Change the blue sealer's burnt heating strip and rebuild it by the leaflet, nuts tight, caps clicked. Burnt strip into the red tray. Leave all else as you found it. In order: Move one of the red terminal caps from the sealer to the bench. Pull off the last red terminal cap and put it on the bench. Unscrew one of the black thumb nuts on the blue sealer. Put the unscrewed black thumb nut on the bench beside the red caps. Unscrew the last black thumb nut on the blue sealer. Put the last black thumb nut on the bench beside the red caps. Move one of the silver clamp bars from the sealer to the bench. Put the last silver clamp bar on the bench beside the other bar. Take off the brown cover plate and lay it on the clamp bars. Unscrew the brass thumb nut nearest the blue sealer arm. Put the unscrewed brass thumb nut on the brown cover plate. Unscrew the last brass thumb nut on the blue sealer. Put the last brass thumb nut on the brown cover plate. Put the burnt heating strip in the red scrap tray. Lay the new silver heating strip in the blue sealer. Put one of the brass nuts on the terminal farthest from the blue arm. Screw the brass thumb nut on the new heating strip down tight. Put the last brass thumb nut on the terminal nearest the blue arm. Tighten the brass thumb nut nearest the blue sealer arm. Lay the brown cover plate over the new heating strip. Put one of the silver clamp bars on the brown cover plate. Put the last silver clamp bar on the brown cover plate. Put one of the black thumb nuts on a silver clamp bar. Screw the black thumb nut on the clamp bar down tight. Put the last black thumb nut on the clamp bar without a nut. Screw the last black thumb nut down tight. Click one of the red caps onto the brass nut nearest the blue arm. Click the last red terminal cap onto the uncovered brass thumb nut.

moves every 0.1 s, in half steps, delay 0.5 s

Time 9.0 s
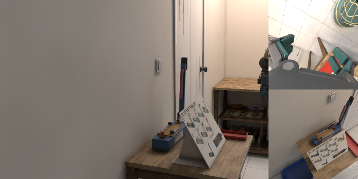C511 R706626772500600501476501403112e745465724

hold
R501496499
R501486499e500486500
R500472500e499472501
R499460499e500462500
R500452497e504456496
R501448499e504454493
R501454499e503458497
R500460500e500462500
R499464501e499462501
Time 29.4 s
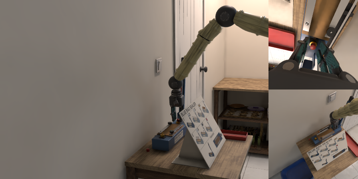C511 R563647747506599513410500543036e625495705

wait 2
R500494500
R501488499
R501470499
R501456499
R501468499
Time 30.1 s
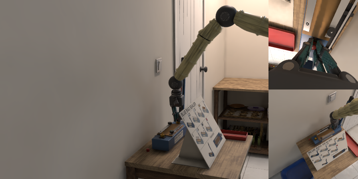C511 R563648747506599513410500543014e625495706

R500488494
hold
hold
hold
hold
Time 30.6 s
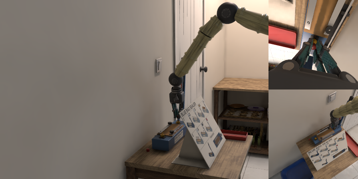C511 R563641747506599513410500543014e627491705

hold
R503498500
hold
hold
R501498501
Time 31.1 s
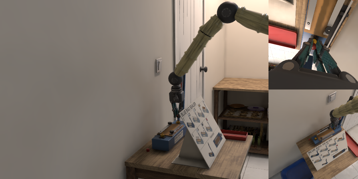C511 R563641747506599513410500543014e627490705

hold
R497498492
R491496476
R482494457
R470494434e485500463
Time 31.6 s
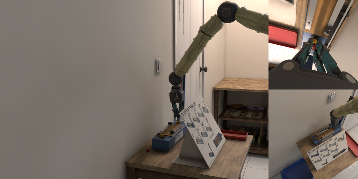C511 R563641747506599513410500543014e627490705

R461492415500502500500
R456488402
R453490397500502500500
R453492397500504500500
R451494398499506501500
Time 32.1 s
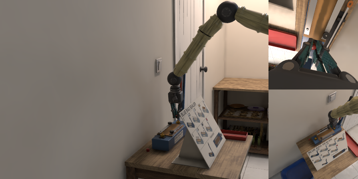C511 R560640741506599513410500543014e625490701

R451498398499506501500e482516439
R450504394e481524437
R451510395500504500500e479532436
R451518398
R453526402
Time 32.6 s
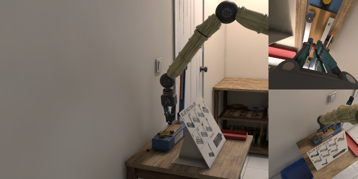C511 R547638713507599513411500546014e619491683

R456542411499502501500
R461560423
R471576445499508501500
R484584467500518503500
R494576486500524503500
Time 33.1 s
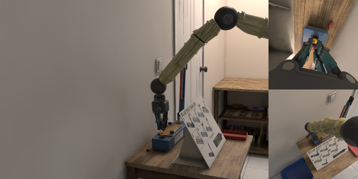C511 R533642685508599513413500549014e614498665

R499554499500524503500
R501536501499518501500
R501526501500508500500
R501516501
hold
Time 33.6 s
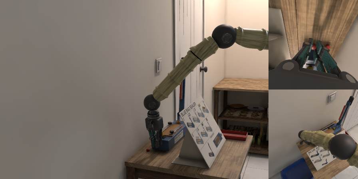C511 R525661668509599512418500558014e609520652

R501500501
hold
hold
R500500500500500500519
hold
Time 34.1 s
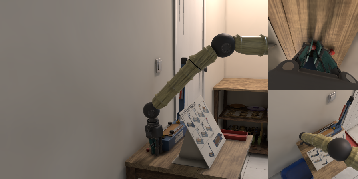C511 R525669668510599511425500566014e607530652

hold
hold
hold
hold
hold
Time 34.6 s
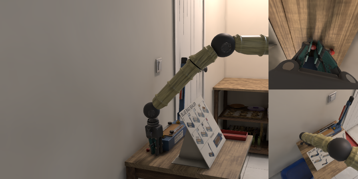C511 R525670669509599511425500566026e607530652

R500498497
hold
R499500499
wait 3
R501482499
R501460501
